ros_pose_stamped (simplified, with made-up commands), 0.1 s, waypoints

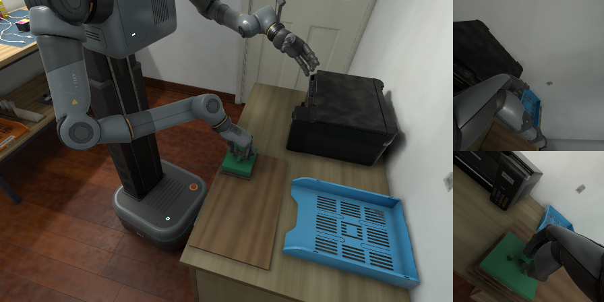R 467 -18 69, 3 2 -100, 97 26 3, 20, tips 17 29 123, 25 65 125, 6 65 125, -13 40 65. L 544 198 355, 45 -89 -10, -80 -45 41, 96, tips 17 13 122, 29 -106 123, 6 -107 125, -18 -107 121. Base. Camera 711 -607 718, -32 63 -71, 87 48 4
right_pose: {position: {x: 0.4672, y: -0.0184, z: 0.0693}, orientation: {x: 0.609, y: 0.793, z: 0.014, w: 0.006}}
right_gripper: {position: 0.0201}
right_thumb: {thumb_x: 0.0167, thumb_y: 0.0286, thumb_z: 0.1232}
right_index: {index_x: 0.0252, index_y: 0.0651, index_z: 0.1248}
right_middle: {middle_x: 0.0056, middle_y: 0.0653, middle_z: 0.1248}
right_ring: {ring_x: -0.0132, ring_y: 0.0404, ring_z: 0.0652}
left_pose: {position: {x: 0.5439, y: 0.1983, z: 0.3550}, orientation: {x: 0.698, y: -0.247, z: 0.488, w: 0.463}}
left_gripper: {position: 0.0960}
left_thumb: {thumb_x: 0.0168, thumb_y: 0.0126, thumb_z: 0.1220}
left_index: {index_x: 0.0291, index_y: -0.1060, index_z: 0.1235}
left_middle: {middle_x: 0.0056, middle_y: -0.1069, middle_z: 0.1246}
left_ring: {ring_x: -0.0180, ring_y: -0.1070, ring_z: 0.1210}
base: {forward: 0.0000, left: 0.0000, turn_left: 0.000}

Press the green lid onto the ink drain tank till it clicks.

right_pose: {position: {x: 0.4672, y: -0.0181, z: 0.1205}, orientation: {x: 0.612, y: 0.791, z: 0.010, w: 0.008}}
right_gripper: {position: 0.0203}
right_thumb: {thumb_x: 0.0168, thumb_y: 0.0284, thumb_z: 0.1232}
right_index: {index_x: 0.0249, index_y: 0.0650, index_z: 0.1248}
right_middle: {middle_x: 0.0056, middle_y: 0.0654, middle_z: 0.1248}
right_ring: {ring_x: -0.0133, ring_y: 0.0404, ring_z: 0.0656}
left_pose: {position: {x: 0.5434, y: 0.1989, z: 0.3552}, orientation: {x: 0.698, y: -0.247, z: 0.488, w: 0.463}}
base: {forward: 0.0001, left: 0.0000, turn_left: 0.001}
